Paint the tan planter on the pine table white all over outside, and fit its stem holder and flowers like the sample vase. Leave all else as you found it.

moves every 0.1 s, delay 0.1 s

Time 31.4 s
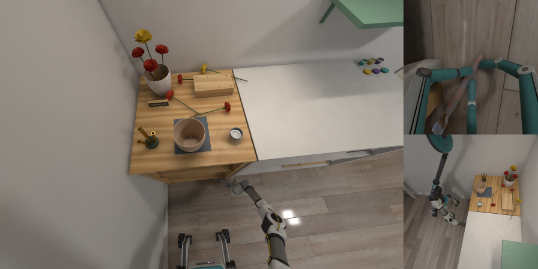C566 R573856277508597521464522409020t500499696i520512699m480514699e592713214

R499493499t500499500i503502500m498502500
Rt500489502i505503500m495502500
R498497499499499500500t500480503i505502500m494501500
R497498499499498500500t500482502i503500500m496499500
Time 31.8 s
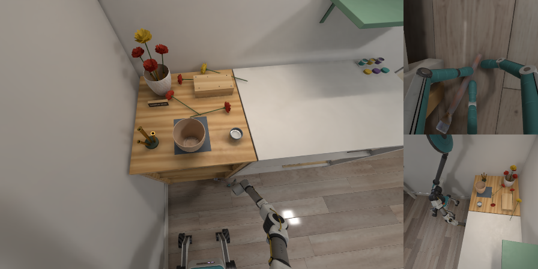C566 R573855276509597521464522409026t500496697i523515700m478517700e594712213

R495498499498497501500t500489501i500499500m500498500
R495498498498497501500i497498500m502497500
R495498498498497501500i496498500m503497500
R495498498498498501500i496498500m503497500
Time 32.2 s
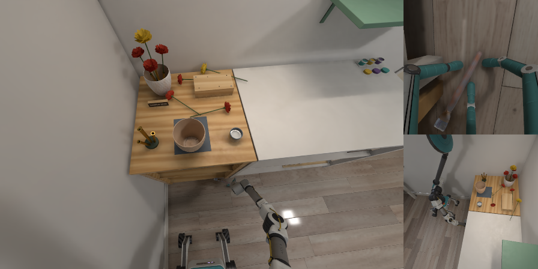C566 R572855276507598519466520408041t500477699i525514700m475515699e593712214

R496498498498498501500i497498500m504498500
Rt500499501
hold
hold
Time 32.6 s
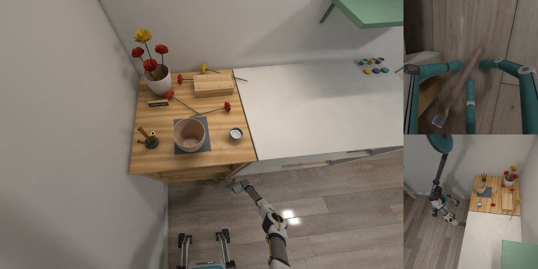C566 R571855276506598517469518407034t500477699i520512699m479512699e592712214

hold
hold
hold
hold
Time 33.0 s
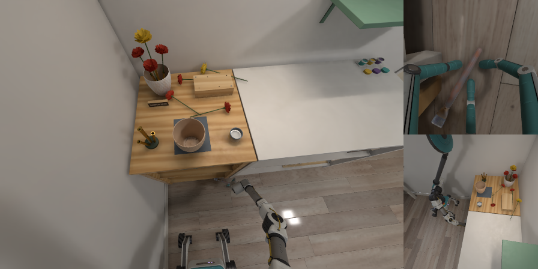C566 R571855276506598517469518407034t500476700i520512699m480512699e592712214

R501497499
hold
hold
hold
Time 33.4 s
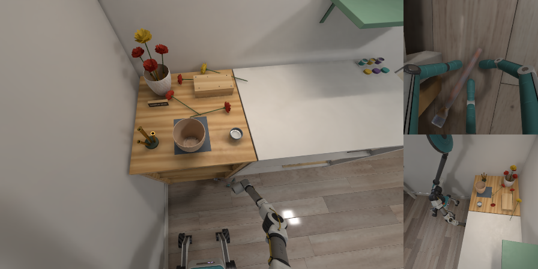C566 R571854276506598517469518407034t500476700i520512699m480512699e593712214

R499501498500499500500t500498500i502501500m498501500
R498503495500498500500t500492500i507504500m493504500
R495504489499500500500
R492502483497505500500
